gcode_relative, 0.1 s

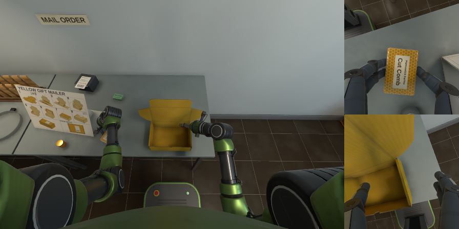R 448 -124 162, 39 5 -92, -22 -96 -14, 126, tips 0 -75 145, 12 74 147, -12 74 147. L 453 406 39, -31 14 -94, 41 91 0, 53, tips 0 34 145, 12 -35 146, -12 -36 147. Base. Head 0 60. Camera 100 1 924, 50 0 -87, 0 -100 0

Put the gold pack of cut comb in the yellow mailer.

T2 G91 G1 X-2.0 Y-0.6 Z6.2 A-0.6 B-2.0 C3.2 S37.9
